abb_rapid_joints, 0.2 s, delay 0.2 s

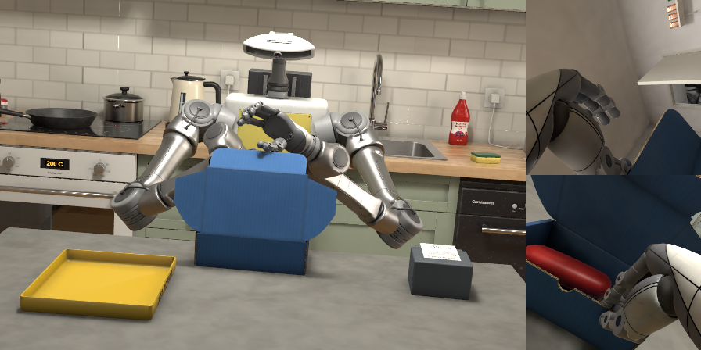R joints 50 28 -38 120 15 -96 62, 669 -67 75, 30 15 -94, 95 1 31, 0, tips 17 41 134, 25 56 136, 7 57 134, -11 55 132. L joints 50 28 -32 107 36 -7 -29, 723 -23 288, 86 -51 4, 39 60 -70, 54, tips 13 -17 134, 25 -87 136, 6 -87 135, -11 -87 131. Torso joints 582. Base. Camera 2516 91 559, -98 -5 -20, -6 100 6
T_ROB_R: MoveAbsJ [49.7,27.6,-38.2,120.1,15.4,-95.9,61.9], vmax, fine, tool0;
T_ROB_R: g_MoveTo 0.0;
T_ROB_R: Set_thumb [17.1,41.4,133.6];
T_ROB_R: Set_index [24.8,56.4,135.8];
T_ROB_R: Set_middle [6.7,56.7,134.5];
T_ROB_R: Set_ring [-11.2,55.2,131.5];
T_ROB_L: MoveAbsJ [50.4,28.2,-31.6,106.8,35.7,-7.2,-29.5], vmax, fine, tool0;
T_ROB_L: g_MoveTo 54.1;
T_ROB_L: Set_thumb [13.0,-16.6,134.2];
T_ROB_L: Set_index [24.7,-86.9,135.5];
T_ROB_L: Set_middle [6.3,-86.8,135.4];
T_ROB_L: Set_ring [-11.2,-87.2,131.3];
Set_torso [581.8];
Set_base [0.0,0.0,0.0];

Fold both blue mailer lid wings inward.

T_ROB_R: MoveAbsJ [49.7,27.6,-38.2,120.4,15.4,-96.1,61.9], vmax, fine, tool0;
T_ROB_R: Set_thumb [17.1,52.4,129.6];
T_ROB_R: Set_index [22.9,47.2,132.2];
T_ROB_R: Set_middle [6.5,55.5,133.0];
T_ROB_R: Set_ring [-10.8,51.8,130.1];
T_ROB_L: MoveAbsJ [47.9,27.8,-36.1,100.9,35.8,5.6,-32.6], vmax, fine, tool0;
T_ROB_L: g_MoveTo 62.0;
T_ROB_L: Set_thumb [11.3,-8.3,133.4];
T_ROB_L: Set_index [24.7,-87.4,135.6];
T_ROB_L: Set_middle [6.3,-87.4,135.3];
T_ROB_L: Set_ring [-11.2,-87.7,131.2];
Set_base [0.2,-0.2,0.0];
